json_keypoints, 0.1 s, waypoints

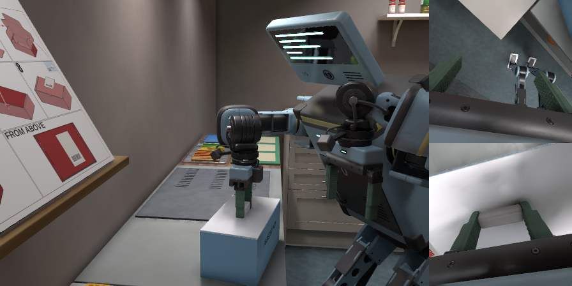R 504 81 133, 0 0 -100, -65 -76 0, 59. L 402 358 230, 0 -1 -100, 0 -100 1, 110. Base. Camera 940 996 519, -35 -91 -21, -93 36 0
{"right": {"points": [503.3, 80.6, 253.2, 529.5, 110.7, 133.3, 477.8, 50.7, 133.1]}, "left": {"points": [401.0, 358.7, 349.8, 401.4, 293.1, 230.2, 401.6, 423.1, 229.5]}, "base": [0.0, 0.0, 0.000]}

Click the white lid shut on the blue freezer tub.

{"right": {"points": [501.9, 79.5, 255.2, 533.0, 115.8, 135.4, 472.0, 43.9, 134.9]}, "left": {"points": [401.3, 357.2, 349.7, 401.0, 292.1, 229.7, 401.1, 422.1, 229.6]}}
